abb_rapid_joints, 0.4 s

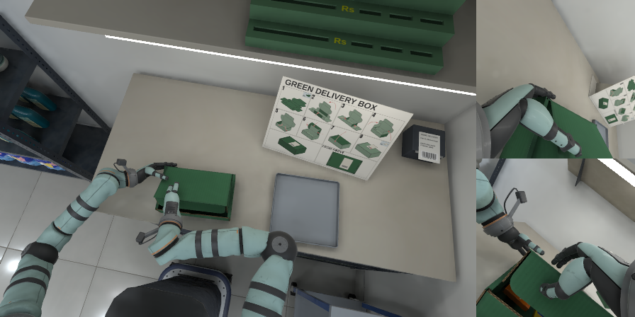R joints 80 32 -79 121 53 -110 140, 457 40 992, 34 19 -92, 93 6 36, 41, tips 13 15 104, 18 67 105, 4 70 105. L joints 33 36 -26 92 94 -51 104, 551 87 941, 7 -100 1, -68 -4 73, 81, tips 13 10 103, 18 -89 104, 3 -90 105. Torso joints 269. Base. Camera 314 -193 1861, 34 6 -94, 19 -98 1
T_ROB_R: MoveAbsJ [80.0,31.7,-78.8,120.7,53.0,-110.1,139.9], vmax, fine, tool0;
T_ROB_R: g_MoveTo 41.4;
T_ROB_R: Set_thumb [12.9,14.9,104.1];
T_ROB_R: Set_index [17.8,67.3,105.5];
T_ROB_R: Set_middle [3.8,70.5,105.3];
T_ROB_L: MoveAbsJ [32.7,36.4,-25.9,91.8,94.3,-51.3,104.1], vmax, fine, tool0;
T_ROB_L: g_MoveTo 80.6;
T_ROB_L: Set_thumb [12.8,10.1,103.4];
T_ROB_L: Set_index [17.9,-88.9,104.1];
T_ROB_L: Set_middle [3.1,-90.1,105.3];
Set_torso [268.5];
Set_base [0.0,0.0,0.0];

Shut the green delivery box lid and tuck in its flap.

T_ROB_R: MoveAbsJ [77.4,30.5,-82.3,120.4,42.8,-112.3,142.7], vmax, fine, tool0;
T_ROB_R: g_MoveTo 37.8;
T_ROB_R: Set_thumb [13.0,18.7,103.6];
T_ROB_R: Set_index [17.8,67.8,104.8];
T_ROB_R: Set_middle [3.7,70.4,105.3];
T_ROB_L: MoveAbsJ [32.9,36.2,-26.1,91.3,94.6,-51.4,104.2], vmax, fine, tool0;
T_ROB_L: Set_thumb [13.0,10.2,103.4];
T_ROB_L: Set_index [17.8,-88.9,104.0];
T_ROB_L: Set_middle [1.7,-86.3,106.1];
Set_base [0.1,-0.1,0.0];
